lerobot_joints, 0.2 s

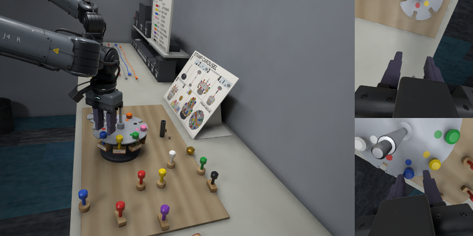R joints -30 20 -12 111 -38 -73 5, 202 -209 143, 0 0 -100, 80 -60 0, 33. L joints -36 31 -20 120 -37 -72 -9, 143 203 169, 0 0 -100, -98 -20 0, 42. Torso joints 696. Base. Camera 246 -852 537, 23 85 -48, 97 -20 11
{"right_j1.pos": -30.3, "right_j2.pos": 19.6, "right_j3.pos": -12.3, "right_j4.pos": 111.4, "right_j5.pos": -38.4, "right_j6.pos": -73.3, "right_j7.pos": 4.6, "right_grip.pos": 36, "left_j1.pos": -36.3, "left_j2.pos": 30.6, "left_j3.pos": -20.0, "left_j4.pos": 120.4, "left_j5.pos": -36.6, "left_j6.pos": -71.8, "left_j7.pos": -8.9, "left_grip.pos": 45, "t1.pos": 696.5, "forward.pos": 0.0, "left.pos": 0.0, "turn_left.pos": 0.0}

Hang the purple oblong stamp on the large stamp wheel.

{"right_j1.pos": -30.2, "right_j2.pos": 11.0, "right_j3.pos": 0.6, "right_j4.pos": 109.9, "right_j5.pos": -42.3, "right_j6.pos": -75.1, "right_j7.pos": 7.0, "right_grip.pos": 36, "left_j1.pos": -36.2, "left_j2.pos": 30.6, "left_j3.pos": -19.9, "left_j4.pos": 120.4, "left_j5.pos": -36.7, "left_j6.pos": -71.9, "left_j7.pos": -8.9, "left_grip.pos": 45, "t1.pos": 696.5, "forward.pos": -0.1, "left.pos": 0.0, "turn_left.pos": 0.0}
